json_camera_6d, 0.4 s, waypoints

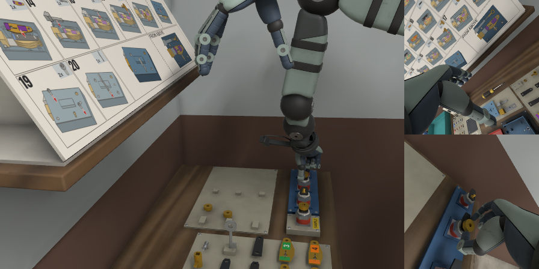R 267 109 1020, 7 94 34, 52 -32 79, 17, tips 14 19 90, 14 60 92, 5 37 56, -8 35 49. L 53 -87 478, 6 94 34, 99 -3 -10, 81, tips 13 10 103, 18 -89 104, 3 -89 105, -11 -90 102. Base. Camera 1320, -6 -94 -34
{"right": {"position": [0.267, 0.109, 1.020], "rotation": [-0.849, -0.124, 0.513, 0.523, -0.323, 0.788], "gripper": 0.017, "thumb": [0.014, 0.019, 0.090], "index": [0.014, 0.060, 0.092], "middle": [0.005, 0.037, 0.056], "ring": [-0.008, 0.035, 0.049]}, "left": {"position": [0.053, -0.087, 0.478], "rotation": [0.087, -0.347, 0.934, 0.994, -0.027, -0.102], "gripper": 0.081, "thumb": [0.013, 0.010, 0.103], "index": [0.018, -0.089, 0.104], "middle": [0.003, -0.089, 0.105], "ring": [-0.011, -0.090, 0.102]}, "base": [0.000, 0.000, 0.000]}

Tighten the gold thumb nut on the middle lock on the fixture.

{"right": {"position": [0.266, 0.108, 1.020], "rotation": [-0.954, 0.157, -0.255, -0.293, -0.304, 0.907], "gripper": 0.017, "thumb": [0.014, 0.019, 0.090], "index": [0.014, 0.060, 0.091], "middle": [0.005, 0.037, 0.062], "ring": [-0.008, 0.034, 0.055]}, "left": {"position": [0.053, -0.087, 0.477], "rotation": [0.087, -0.348, 0.933, 0.994, -0.027, -0.103], "gripper": 0.081, "thumb": [0.013, 0.010, 0.103], "index": [0.018, -0.089, 0.104], "middle": [0.003, -0.089, 0.105], "ring": [-0.011, -0.090, 0.102]}, "base": [0.000, 0.000, 0.000]}
